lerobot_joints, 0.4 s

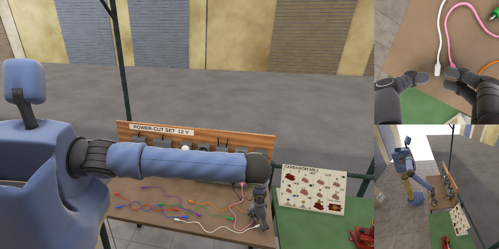R joints 37 92 -82 82 -41 0 58, 398 -955 28, 6 -12 -99, 90 43 0, 29, tips 0 -26 158, 15 25 160, -15 25 160. Torso joints 910. Base. Camera -593 -644 1197, 88 11 -46, 11 -99 -1
{"j1.pos": 37.1, "j2.pos": 91.8, "j3.pos": -82.3, "j4.pos": 82.2, "j5.pos": -41.1, "j6.pos": 0.1, "j7.pos": 58.4, "grip.pos": 19, "thumb_x.pos": 0.0, "thumb_y.pos": -26.2, "thumb_z.pos": 158.0, "index_x.pos": 15.2, "index_y.pos": 24.8, "index_z.pos": 159.8, "middle_x.pos": -15.2, "middle_y.pos": 25.3, "middle_z.pos": 159.8, "t1.pos": 909.6, "forward.pos": 0.0, "left.pos": 0.0, "turn_left.pos": 0.0}

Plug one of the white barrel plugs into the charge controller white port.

{"j1.pos": 37.4, "j2.pos": 88.8, "j3.pos": -81.2, "j4.pos": 75.5, "j5.pos": -42.6, "j6.pos": 1.9, "j7.pos": 55.8, "grip.pos": 16, "thumb_x.pos": 0.0, "thumb_y.pos": -25.7, "thumb_z.pos": 157.9, "index_x.pos": 15.2, "index_y.pos": 23.5, "index_z.pos": 160.8, "middle_x.pos": -15.2, "middle_y.pos": 24.0, "middle_z.pos": 160.8, "t1.pos": 909.6, "forward.pos": 0.0, "left.pos": 0.0, "turn_left.pos": 0.0}
